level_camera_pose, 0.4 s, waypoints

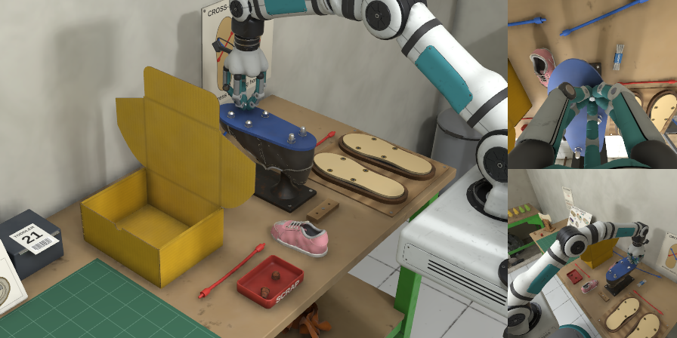R 7 895 1671, 0 100 0, 99 0 -12, 10, tips 0 -12 146, 12 -4 146, 8 11 146, -8 11 147, -13 -4 146. Base. Camera 1906, 2 55 84, 100 -3 0
R502724668500600500599500488010t500500500i500500500m500500500r500500500l500500500 B500500500

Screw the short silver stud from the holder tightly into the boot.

R502724668500600500599500489012t500499500i501500500m500501500r500501500l499500500
